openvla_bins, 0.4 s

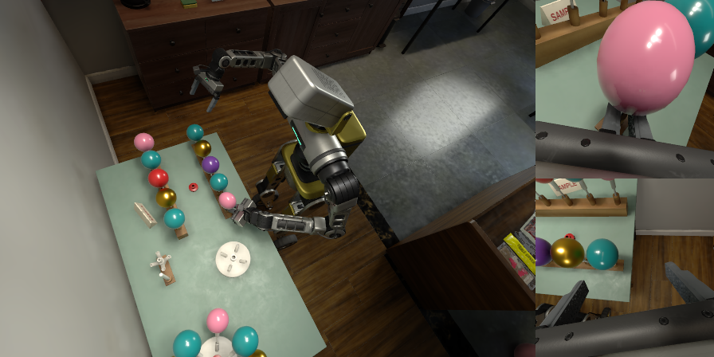R -296 -345 1181, -53 66 53, -67 -71 22, 110. L -178 121 1181, -80 -22 56, 51 -74 43, 11. Base. Camera 1207, 16 -43 -89

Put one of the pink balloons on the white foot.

128 128 128 128 128 128 255 129 124 120 128 128 128 0 128 128 128
